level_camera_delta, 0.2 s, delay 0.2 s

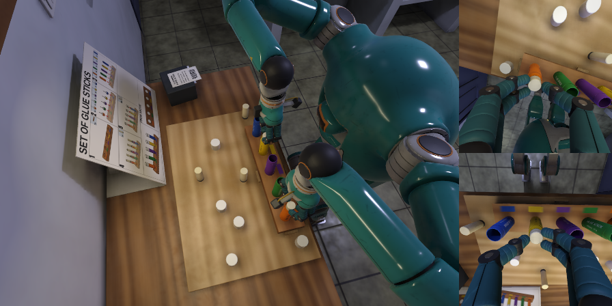R 101 636 423, 1 100 -1, 29 -1 -96, 17, tips 0 -18 145, 12 17 146, -12 16 147. L 152 637 205, -1 100 0, -48 -1 88, 17, tips 0 18 145, 12 -17 146, -12 -16 147. Base. Camera 780, -1 87 49, 100 1 0

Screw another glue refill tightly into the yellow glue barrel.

R501502500501579500483t500512495i500492498m500491497 L501502500499580500483t500491497i500507497m500507497
